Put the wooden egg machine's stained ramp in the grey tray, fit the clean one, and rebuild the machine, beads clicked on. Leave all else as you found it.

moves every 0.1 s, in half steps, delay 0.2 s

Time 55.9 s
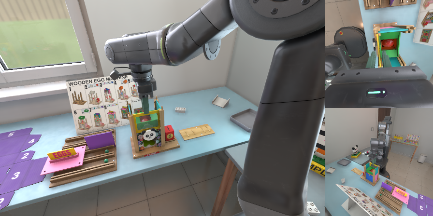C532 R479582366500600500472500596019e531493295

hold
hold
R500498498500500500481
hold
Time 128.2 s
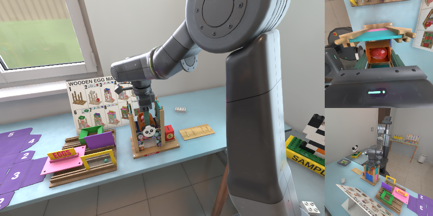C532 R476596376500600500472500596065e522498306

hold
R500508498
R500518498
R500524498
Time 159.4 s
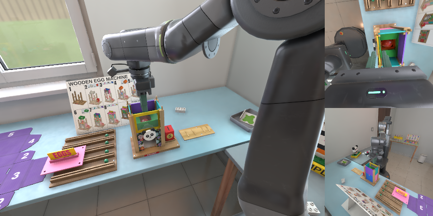C532 R475573365500600500472500596019e530493294

R403508484
R399524482
R401538482
R403546482
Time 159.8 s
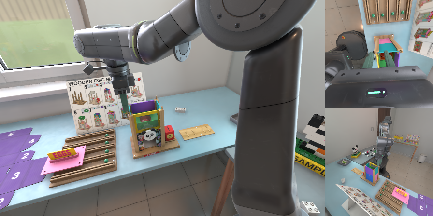C532 R453575362501600500472500596032e519497298

R405550482
R405552482
R405552484
R407552485
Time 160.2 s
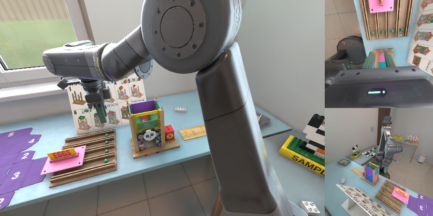C532 R434585359501600500472500596032e504504301

R407552483
R407552483
R407552483
R407552483
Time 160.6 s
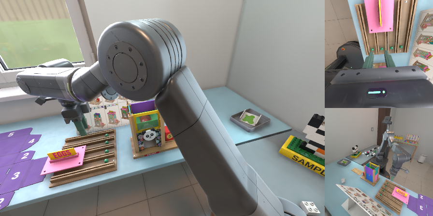C532 R411598355501600500472500596032e487516304

R411548485
R421544486
R443534489
R465522491
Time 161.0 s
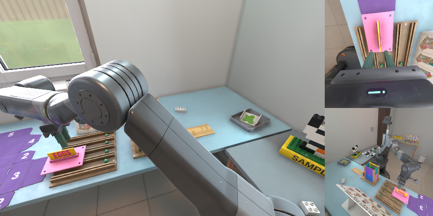C532 R392608352501600500472500596032e472532305

R484508497
R496502498
hold
hold
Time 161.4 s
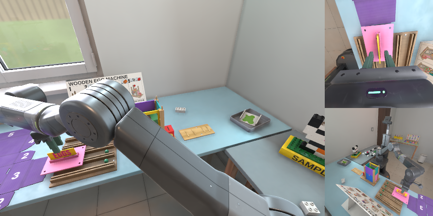C532 R389611351500600500472500596032e468537305

hold
hold
hold
R502496500
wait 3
R502518498
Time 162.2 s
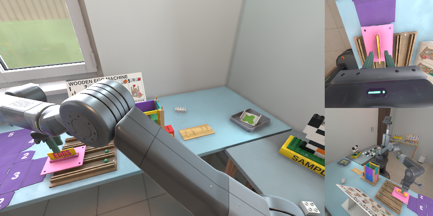C532 R389610351500600500472500596032e468537305

R502540498
R504556498
R504558498
R502548500
